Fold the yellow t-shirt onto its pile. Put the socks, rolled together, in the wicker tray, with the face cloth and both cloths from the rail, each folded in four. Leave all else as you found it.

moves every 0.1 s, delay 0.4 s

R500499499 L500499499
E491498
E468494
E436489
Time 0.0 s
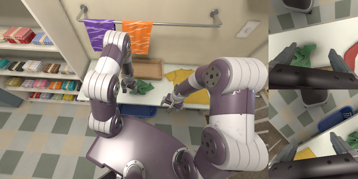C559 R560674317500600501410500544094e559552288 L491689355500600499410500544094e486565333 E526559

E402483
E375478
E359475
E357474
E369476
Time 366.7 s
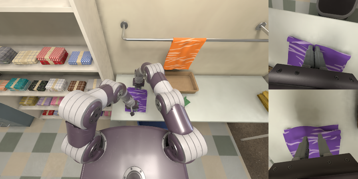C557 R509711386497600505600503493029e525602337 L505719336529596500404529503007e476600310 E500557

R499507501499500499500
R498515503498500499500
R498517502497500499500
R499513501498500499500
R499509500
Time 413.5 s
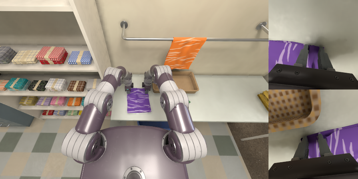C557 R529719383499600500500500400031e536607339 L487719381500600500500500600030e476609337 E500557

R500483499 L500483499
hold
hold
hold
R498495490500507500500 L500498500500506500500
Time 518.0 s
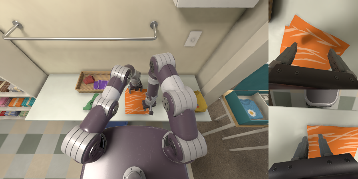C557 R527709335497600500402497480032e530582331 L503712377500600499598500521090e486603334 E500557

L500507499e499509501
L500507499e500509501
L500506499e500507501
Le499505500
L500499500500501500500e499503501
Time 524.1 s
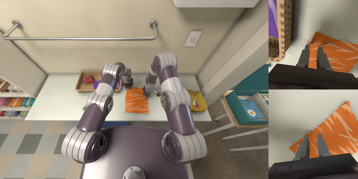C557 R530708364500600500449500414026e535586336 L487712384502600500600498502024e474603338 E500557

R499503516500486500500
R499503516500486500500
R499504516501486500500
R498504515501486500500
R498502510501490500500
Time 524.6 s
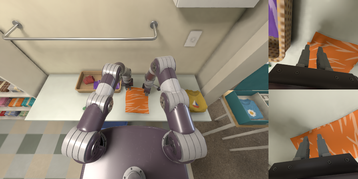C557 R529710372500600500474500403026e535592338 L487712384501600500600499502024e474603338 E500557

R499500504
hold
R500499499500500500500
hold
hold
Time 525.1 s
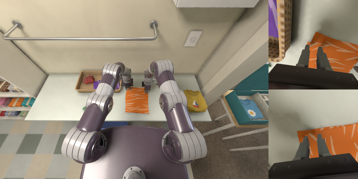C557 R529712380500600500498500400026e535599339 L487712384501600500600499502024e474603338 E500557

R498504500 L500504497
R497509500500499500500 L500509496
R497510500 L500510496500500501500
R498508500501499500500 L500508498
R499506499 L500506498
R499504499 L500505498
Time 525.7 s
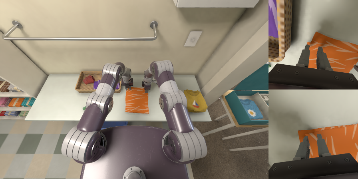C557 R528713381500600500498500400026e535600339 L487713384501600500600499502024e475604338 E500557

R499504499 L500503499
R500503499 L500503499
hold
R500500498500500500497 L500500499500500501497
R500500497 L501499499
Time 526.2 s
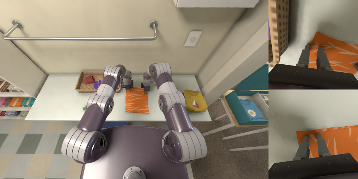C557 R527718381500600500500500400026e534604340 L487718383501600500600499502024e475608338 E500557

R500500496500500500497 L502499499
R500500496 L503499499500500500497
R500500496500500500497 L503499499
R500500496 L503499499501500499497
R500500496500500500497 L503499499
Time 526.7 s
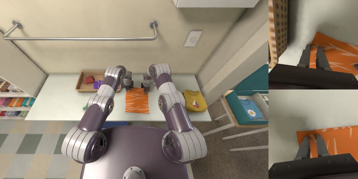C557 R527719381500600500500500400023e534605340 L487719383500600500600500502021e476609338 E500557

R500500495 L503499499500500500497
R500500495499500500497 L503499499
L501499499500500500497
R500500499500500500497 L500499499
L500499499500500500497
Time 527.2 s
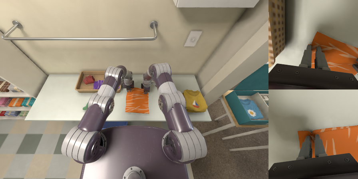C557 R527719380500600501500501400014e534604340 L489719383500600500600500502015e476609338 E500557

R500500499500500500497
hold
R500500498
hold
hold
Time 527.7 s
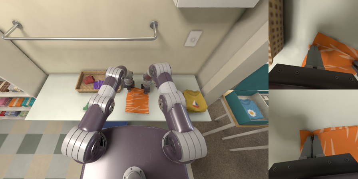C557 R527719379500600500500500400007e534603340 L489719383500600500600500502000e477609338 E500557

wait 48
R500498499 L500497499
R500496499 L500495499
R499494499 L500494499
R499492498 L500492498
R500488496 L500487497
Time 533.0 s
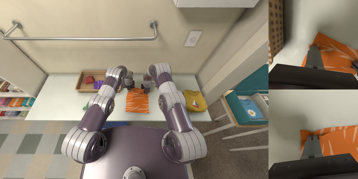C557 R527719379500600500500500400003e534603340 L489719383500600500600500502000e477609338 E500557

R500484496 L500484496
R500488497 L500489496
hold
hold
hold
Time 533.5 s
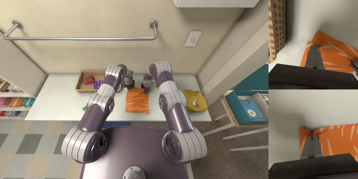C557 R527715378500600500500500400003e534600339 L490715383500600500600500502000e477605337 E500557

hold
R500501501 L500499502501501500506
R500503504 L500499505502501499508
R500505504 L500499506502501499500
R500504503 L501499506502501500503
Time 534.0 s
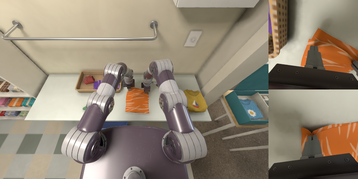C557 R527713378500600500500500400003e534597339 L490713382500600500600500502000e477603337 E500557

R500504501 L501499506502502500500
R500505500 L500499505502502499503
R500505498 L500498506502501499500
R499505497 L501498506502501500503
R499505496 L501499506502502500500
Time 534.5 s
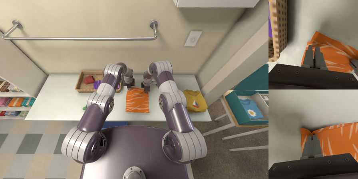C557 R527715379500600500500500400003e534600339 L490713385501600502600499500008e477604337 E500557

R500505496500499500506 L500499506502502499500
R501504498 L500499506502501499500
R500501501500500500506 L501499505502501499505
R500500502 L501499505502502500500
R500500503500500500506 L500499506502502500503
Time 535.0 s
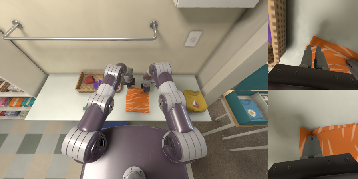C557 R527717379500600500500500400003e534602339 L490712389501600505600499497014e476605338 E500557

R500501503 L500499506502501499500
R500500503501500500506 L501499506502501499500
R500500503
R500500503500500500504 L500499500
R500500502
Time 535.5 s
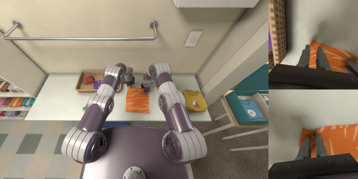C557 R527718380500600499501499400019e534604340 L490712392503600509600498494022e476607338 E500557

R500500502
hold
R500499500
R500495499
R500489499501501500496
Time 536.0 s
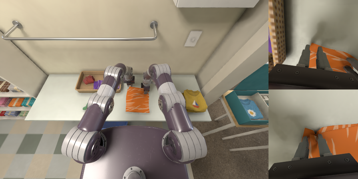C557 R527718382500600499501499400029e534605340 L491712394504599510600497493022e475608338 E500557

R500482499501505500500
R500480499500510500500
R501486500500515500500
R501495502500518501500
R501499503500520501500
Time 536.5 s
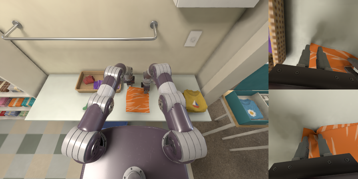C557 R527717382500600500500500400026e534603339 L491712394504599510600497493022e475608338 E500557

R502500503500520501500
R502500502501520501500
R501499502501519501500
R501499502501519501500
R501499503500520501500
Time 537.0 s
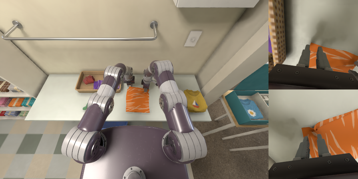C557 R528711383499600500473500404025e535599339 L491712394504599510600497493022e475608338 E500557

R501500503500520501500
R502500503501519501500
R502499502501519501500
R501499502500519501500
R501499503500519501500
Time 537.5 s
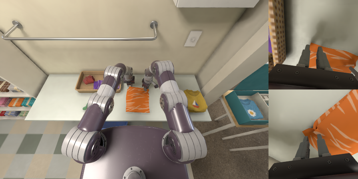C557 R528711385497600502440500420025e536600339 L491712394504599510600497493022e475608338 E500557

R502500503501520500497
R502499502501520500497
R501499502501519501500
R501499503501519501500
R502500503500520501500
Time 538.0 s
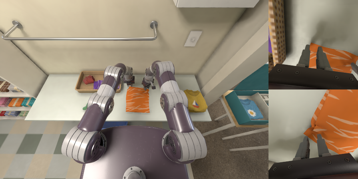C557 R529712387496600503416498446025e537601340 L491712394504599510600497493022e475608338 E500557

R502499503500520501500
R502499503501519501500
R501499503501519501500
R501499502501518501500
R501499501501511501500
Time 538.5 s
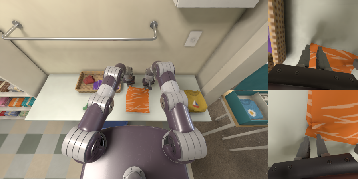C557 R530712389496600505402498480022e538602340 L491712394504599510600497493022e475608338 E500557

R500499500500504500500
hold
hold
R501505495499504502500 L503504501500500498500
R502511492498509504500 L506510502499500496500
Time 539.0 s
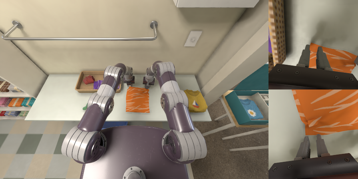C557 R531712390496600507401495511022e539602340 L491712394504599510600497493022e475608338 E500557

R502513493 L505512502
R501510497500502502500 L501510500
R500507499 L500507499
R500505498500500500500 L499505499500500500500
R500504498 L500503499
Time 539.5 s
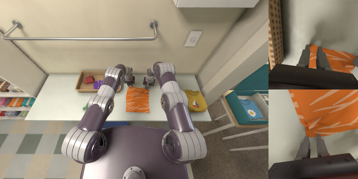C557 R531715389494600505402493518022e540604340 L492715395506599509600494493022e475611338 E500557

R500502499 L500502498
hold
R500502499500500500497 L500501499500500500497
R499502499
R498502499500500500497 L501501499
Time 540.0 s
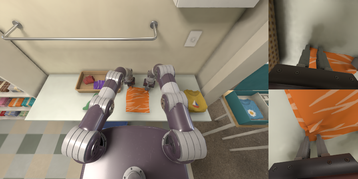C557 R532719389493600505402492520022e540608341 L492719395507599509600494493022e475617338 E500557

R497502499 L502501498500500499497
R497501499500500500497 L503501498
R497501499 L503500498500500500497
R497501500501500501497 L503500498
R497501500 L503500499500500500497
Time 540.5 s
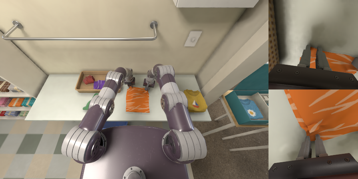C557 R531719389493600505402492520016e540608341 L493719395507599509600494493019e475617338 E500557

R497501499500500500497 L503500499
L501500499500500499497
L500500498
hold
R499501499500500500497 L500500499500500500497
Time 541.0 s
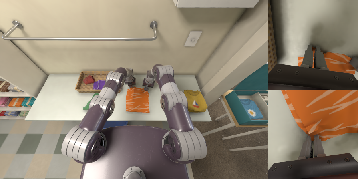C557 R530719389493600506402492521011e539608341 L494719395507599509600494493010e476618338 E500557

L500500499
hold
hold
hold
R499499499 L500498499
